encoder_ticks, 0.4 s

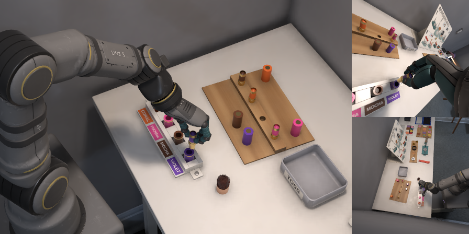R joints -20 1 -8 135 -53 46 111, 398 -28 99, 1 0 -100, 49 -87 0, 8, tips 13 29 104, 21 49 105, 6 51 105. Torso joints 501. Base. Camera -61 -569 1107, 36 48 -80, 80 -60 1
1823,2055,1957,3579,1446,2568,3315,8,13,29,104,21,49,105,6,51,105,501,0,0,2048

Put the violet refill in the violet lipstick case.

1820,2061,1960,3598,1433,2559,3339,0,14,38,101,19,44,104,5,47,103,501,0,0,2048
